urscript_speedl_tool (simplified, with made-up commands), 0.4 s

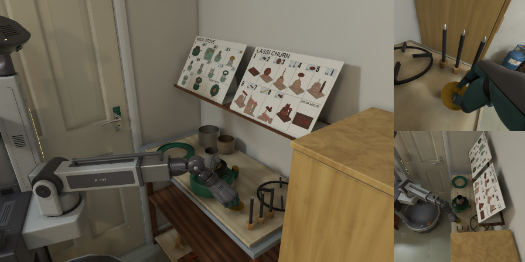R 133 780 944, 36 89 29, 64 -1 -77, 0, tips 15 38 121, 16 63 122, 7 32 74, -8 28 66, -17 30 58. Base. Camera 845, -1 43 90, 100 3 0

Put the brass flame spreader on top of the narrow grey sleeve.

speedl(in_tool([0.103, -0.090, -0.153, 0.08, 0.00, -0.16]), a=5)
rq_move(255)
set_thumb([0.000, 0.000, 0.000])
set_index([0.000, 0.000, 0.000])
set_middle([0.000, 0.001, -0.004])
set_ring([0.000, 0.000, 0.000])
set_little([0.000, 0.000, 0.000])
set_base([0.000, 0.000, 0.000])
